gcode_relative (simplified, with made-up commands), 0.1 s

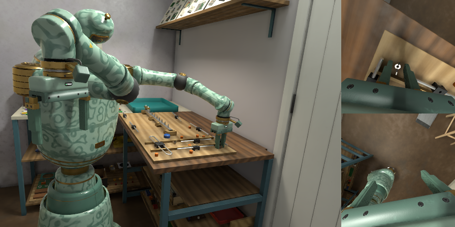R 412 -390 271, 0 0 -100, 0 -100 0, 110. L 592 382 30, 0 0 -100, -46 -89 0, 28. Base. Camera 837 -732 440, -42 88 -23, 90 44 6

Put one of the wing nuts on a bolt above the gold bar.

T2 G91 G1 X0.2 Y0.1 Z-0.4 A-0.2 B-0.2 C0.0 S0.1
